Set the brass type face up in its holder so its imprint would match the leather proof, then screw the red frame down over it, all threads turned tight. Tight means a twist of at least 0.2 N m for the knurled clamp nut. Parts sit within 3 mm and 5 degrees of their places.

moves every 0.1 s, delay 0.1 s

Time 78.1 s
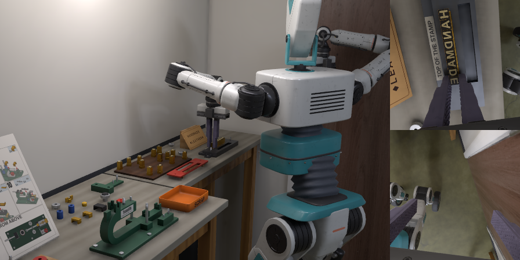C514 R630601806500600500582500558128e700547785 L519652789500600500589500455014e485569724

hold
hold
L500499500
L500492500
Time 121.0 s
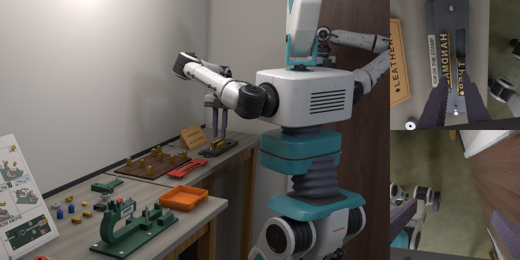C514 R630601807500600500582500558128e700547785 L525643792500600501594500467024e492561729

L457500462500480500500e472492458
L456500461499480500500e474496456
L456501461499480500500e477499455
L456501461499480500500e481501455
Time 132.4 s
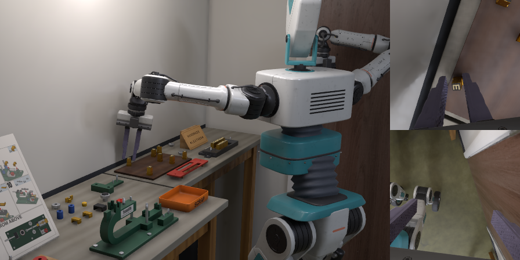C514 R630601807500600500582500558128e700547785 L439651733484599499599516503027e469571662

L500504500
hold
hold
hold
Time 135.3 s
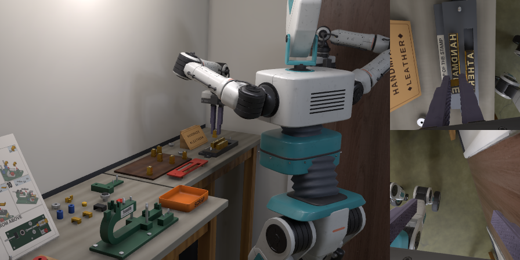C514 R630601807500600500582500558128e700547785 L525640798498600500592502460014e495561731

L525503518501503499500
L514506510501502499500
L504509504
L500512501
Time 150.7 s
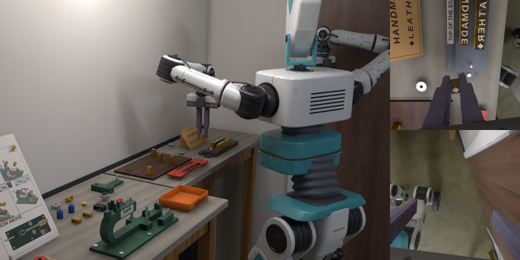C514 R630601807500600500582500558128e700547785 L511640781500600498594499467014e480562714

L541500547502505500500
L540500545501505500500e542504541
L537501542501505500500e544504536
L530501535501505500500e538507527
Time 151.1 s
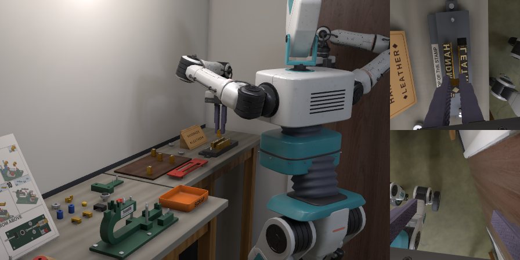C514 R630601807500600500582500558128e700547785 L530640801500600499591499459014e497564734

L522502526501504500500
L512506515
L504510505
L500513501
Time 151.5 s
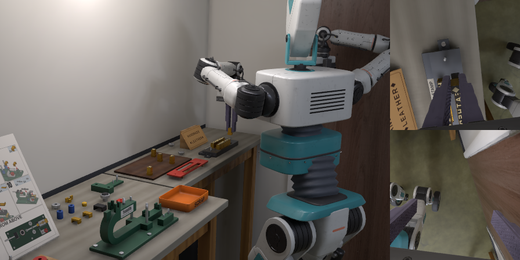C514 R630601807500600500582500558128e700547785 L540641813500600499589499454014e511567744

L499514500501500500500
L499513500
L499511500
L500506500
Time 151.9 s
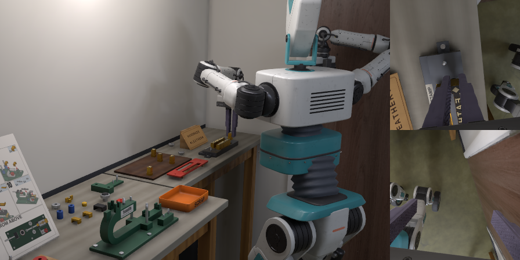C514 R630601807500600500582500558128e700547785 L540647813500600500589500454014e511570744

hold
hold
L499500499
L499500498
L498500497
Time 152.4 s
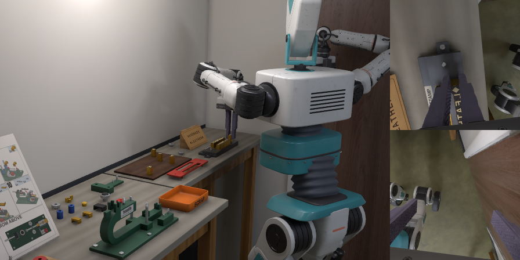C514 R630601807500600500582500558128e700547785 L540649813500600500589500454014e510571744

L499500497
L499504498
L499507499499500501500
L500508500
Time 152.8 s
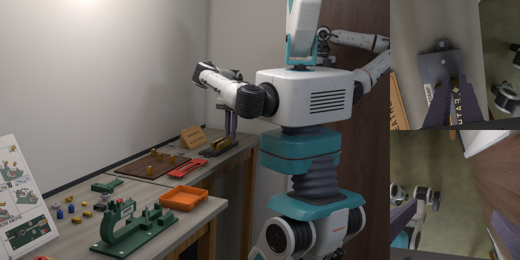C514 R630601807500600500582500558128e700547785 L540649812500600500589500454014e509571744

L500507500500500500500
L500504500
hold
hold
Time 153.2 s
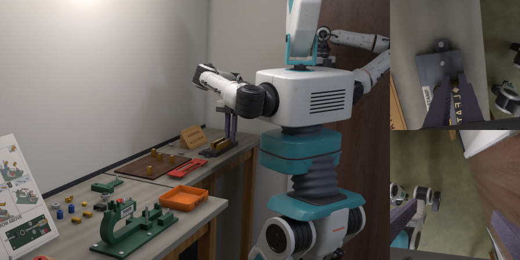C514 R630601807500600500582500558128e700547785 L540652812500600500589500454014e510572744

L500500500500500500510
L500500500500500500505
hold
hold
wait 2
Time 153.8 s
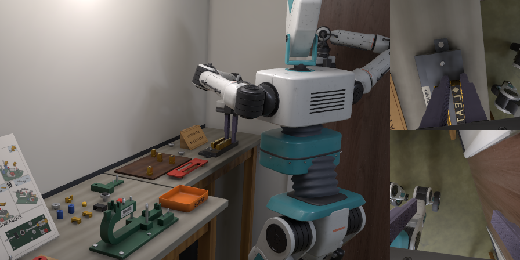C514 R630601807500600500582500558128e700547785 L540652812500600500589500454019e510572744

L500499500
L500493500
L500485499500500500540
L497480495500500500540
L493480488500500500540
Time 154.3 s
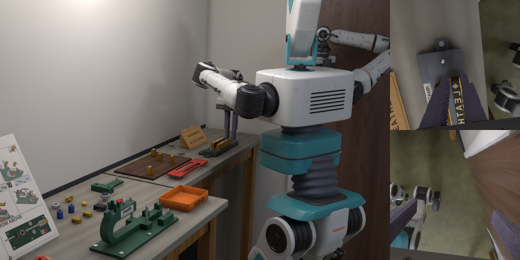C514 R630601807500600500582500558128e700547785 L540648811500600500589500454019e509571744

L487488474500500500540
L480496461500500500540
L475500452500500500534
L473500448
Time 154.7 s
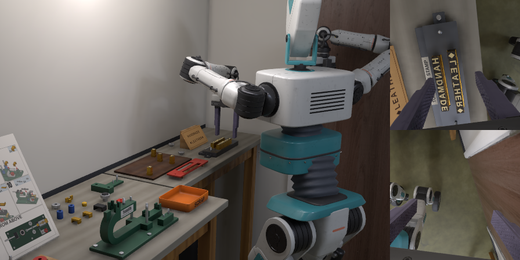C514 R630601807500600500582500558128e700547785 L534643801499600501589501454069e498565735

L473500447
L473501446e468493454
L473501446
L473500446
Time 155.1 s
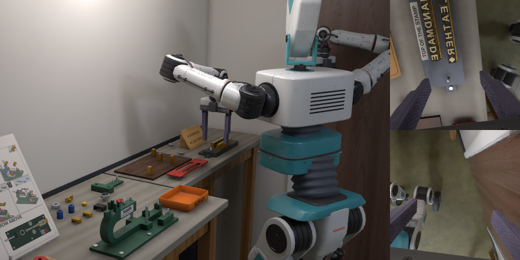C514 R630601807500600500582500558128e700547785 L521643774499600501589501454085e481561715

L472500447
L472501447
L473501446
L473500447e492508438
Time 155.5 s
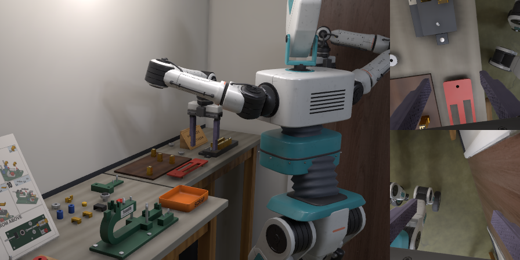C514 R630601807500600500582500558128e700547785 L509643751500600501589501454085e471563690

L474500449e497511437
L476501453e502515441
L480502462
L485504472
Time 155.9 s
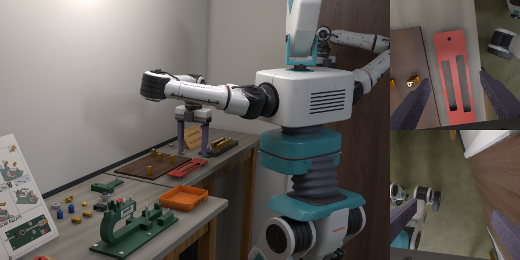C514 R630601806500600500582500558128e700547785 L498643729500600501589501454085e469568662

L491507485
L497509494
L499506499499500500500
hold
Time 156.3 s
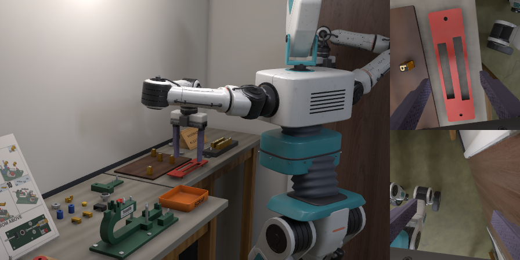C514 R630601807500600500582500558128e700547785 L495647724500600500589500454085e471573652

hold
hold
L500505500500499500491
L500510500
L500515501
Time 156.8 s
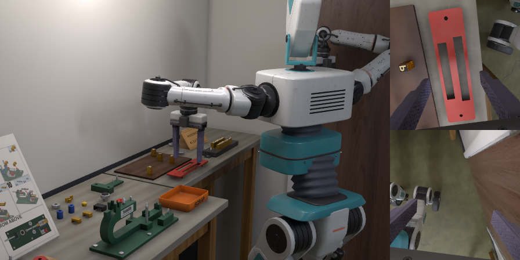C514 R630601807500600500582500558128e700547785 L495647724500600500589500455085e471573653

L500517501
L499514500
L500509500
L500505500
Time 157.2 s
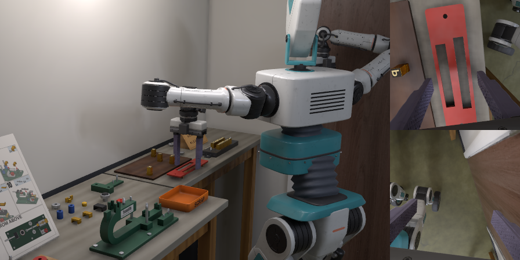C514 R630601807500600500582500558128e700547785 L495654724500600500589500455076e470575654

L500502500500500500460
L500500500500500500460
L500500500500500500460
hold
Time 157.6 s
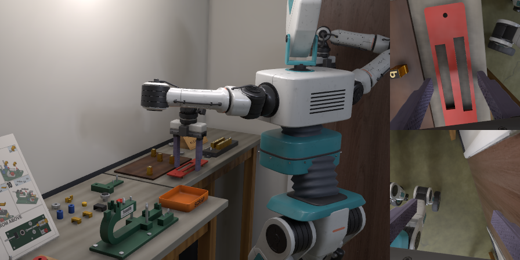C514 R630601807500600500582500558128e700547785 L495655724500600500589500455076e470575654

L500500500500500500460
L500500500500500500490
L500499500500500500490
L500493500500500500490
L500484501
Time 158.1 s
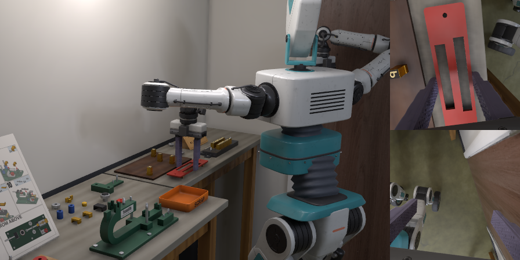C514 R630601807500600500582500558128e700547785 L495655724500600500589500455058e470575654

L501475502
L503471505
L508479516e497484520
L513490530e495480539
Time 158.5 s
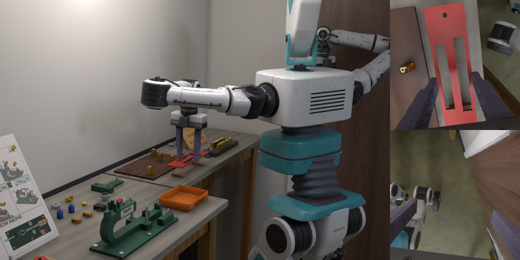C514 R630601807500600500582500558128e700547785 L495645725500600500589500455058e470572654

L518497543e496481555
L523500551e500483563
L525500554
L525500555
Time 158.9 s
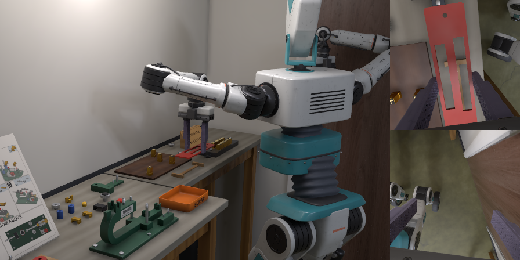C514 R630601807500600500582500558128e700547785 L503643743500600499589500455058e469564677

L525500555
L524500555
L524500555e523498552
L524499554e527501550
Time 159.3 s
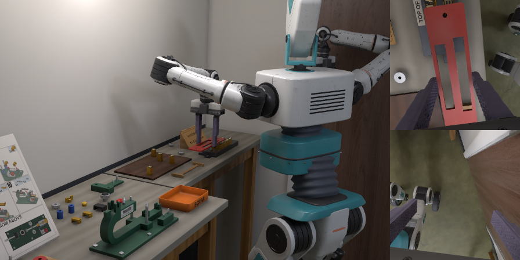C514 R630601807500600500582500558128e700547785 L514643767500600499589500455058e476562705

L523499552501501500500e529503545
L521500548
L516501539
L512503529
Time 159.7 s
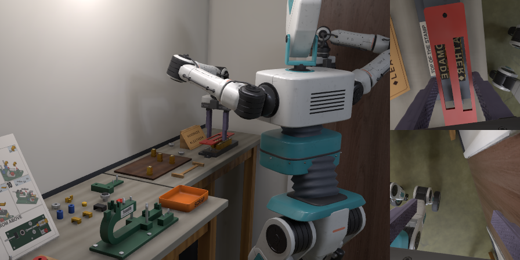C514 R630601807500600500582500558128e700547785 L525643790500600499589499454058e489563726

L506506516
L501508506
L499505501
hold
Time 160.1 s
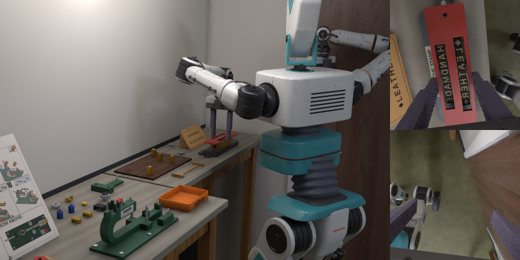C514 R630601807500600500582500558128e700547785 L528646798500600500589500454058e494566732

hold
L499501500
L499503500
L499506499
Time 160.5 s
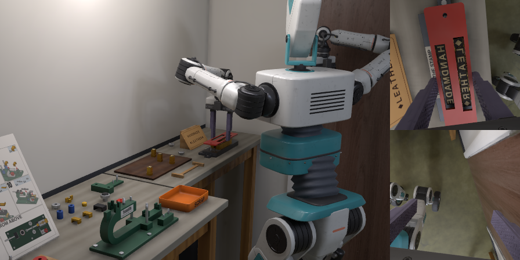C514 R630601807500600500582500558128e700547785 L528646798500600500589500454058e494566732

L500508499
L500508500
L500507501
L500505500
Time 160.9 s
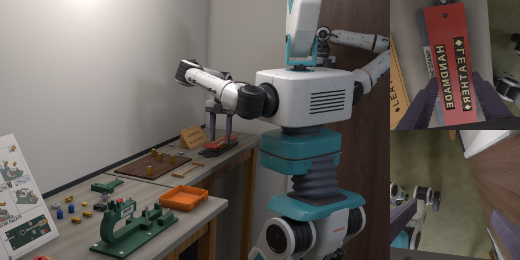C514 R630601807500600500582500558128e700547785 L528650798500600499589500454058e494567733

hold
hold
hold
L500502500
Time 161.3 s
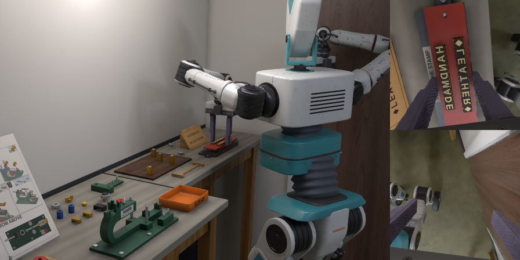C514 R630601807500600500582500558128e700547785 L528651798500600500589500454058e494568733

L500505500
L500506500
L499505500
L499504500
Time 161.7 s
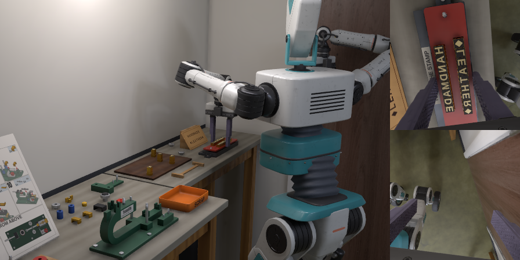C514 R630601807500600500582500558128e700547785 L528652798500600499589500454058e494569733

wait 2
L499502502
L499501503
L500501500
L501501496
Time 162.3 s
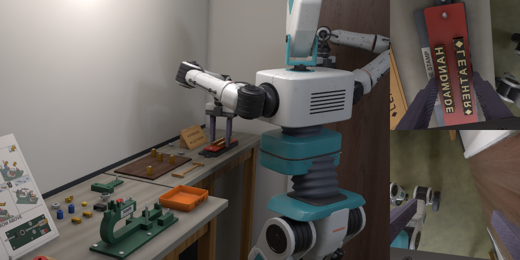C514 R630601806500600500582500558128e700547785 L528653798500600499589500455058e494569733

L502501498
L503500501
L499500501
L496500499
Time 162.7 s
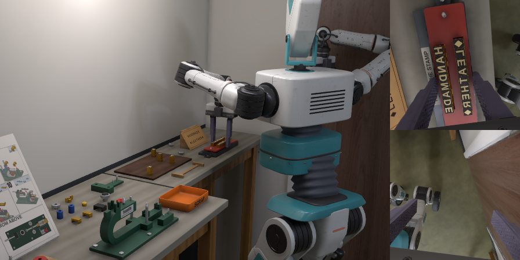C514 R630601806500600500582500558128e700547785 L528653798500600500589500455058e494569733

L497501499
L500502500
hold
hold
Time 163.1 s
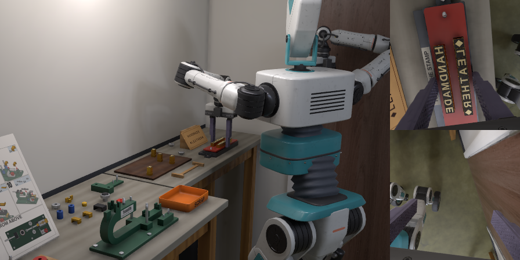C514 R630601806500600500582500558128e700547785 L528653798500600500589500454058e494569733

hold
L500501500499500500514
hold
hold
hold
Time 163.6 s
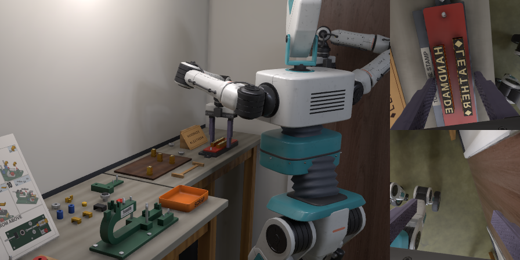C514 R630601806500600500582500558128e700547785 L528653798500600500589500454072e494570733

L500496500
L500487500
L500474500
L500461500
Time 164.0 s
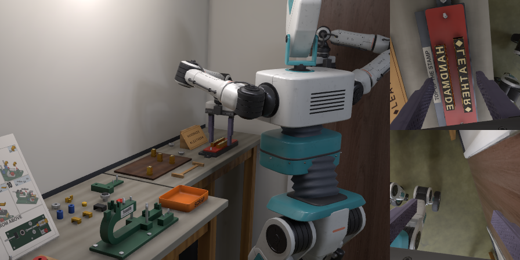C514 R630601807500600500582500558128e700547785 L528649798500600500589500454072e494568733

L498457500500501500470
L495463501500504500500
L486476503499511501500
L472490505498522501500
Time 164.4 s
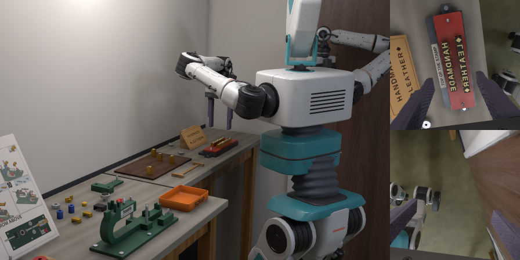C514 R630601807500600500582500558128e700547785 L527634798500600500588500452072e494561731

L459498508498533501500
L448501510499541502500
L442500511499545503500
L441500512499547503500
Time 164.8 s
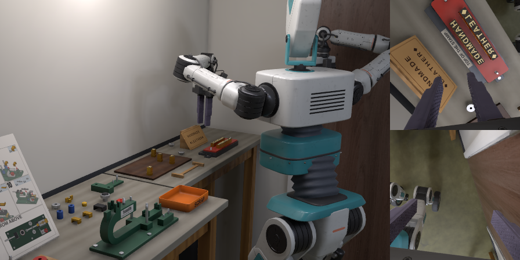C514 R630601807500600500582500558128e700547785 L507631802497600498549500413042e492563730

L444500512500545503500
L450501510500540504500
L459502509500534504500
L470507508501525503500
